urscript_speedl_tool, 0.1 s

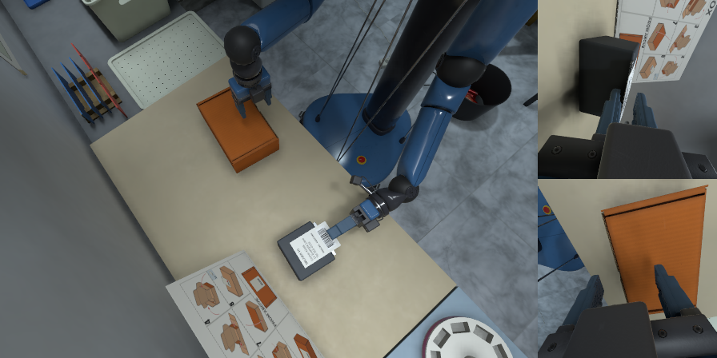R -75 690 458, 2 100 1, -87 2 -49, 70. L 133 778 112, -85 14 -50, -12 -99 -7, 20. Base. Camera 1617, -5 94 33, 100 5 0

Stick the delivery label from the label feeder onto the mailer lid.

speedl(in_tool([0.000, 0.000, 0.000, 0.00, 0.00, 0.00]), a=5) # right
rq_move(65) # right
speedl(in_tool([0.000, 0.000, 0.000, 0.00, 0.00, 0.00]), a=5) # left
rq_move(254) # left
set_base([0.000, 0.000, 0.00])
